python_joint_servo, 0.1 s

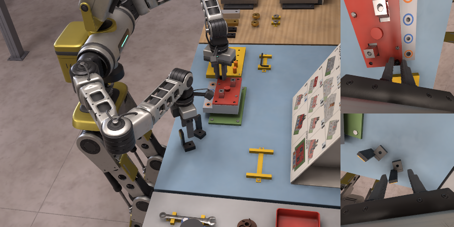R joints 87 56 -89 125 -92 90 39, 355 -195 970, 0 0 -100, 51 -86 0, 50. L joints 106 30 -113 103 -79 74 141, 427 106 970, 0 1 -100, -95 30 0, 18. Torso joints 436. Base. Camera 670 -1291 2017, -24 72 -65, 97 22 -12
right.servo_j([1.512, 0.974, -1.545, 2.181, -1.612, 1.572, 0.676])
right.gripper.move(0.050)
left.servo_j([1.858, 0.528, -1.966, 1.804, -1.380, 1.284, 2.463])
left.gripper.move(0.018)
torso.move(0.436)
base.move(0.000, 0.000, 0.000)

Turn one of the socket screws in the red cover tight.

left.servo_j([1.864, 0.525, -1.973, 1.804, -1.374, 1.278, 2.663])
left.gripper.move(0.000)
